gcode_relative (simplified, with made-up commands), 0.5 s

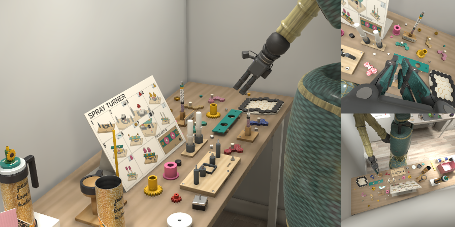R 656 -165 221, 48 31 -82, 54 -84 0, 11. Base. Camera -673 1050 926, 76 -50 -41, -56 -83 -3

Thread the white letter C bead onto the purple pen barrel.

G91 G1 X-6.2 Y-9.1 Z-2.9 A0.0 B0.0 C0.0 S0.4
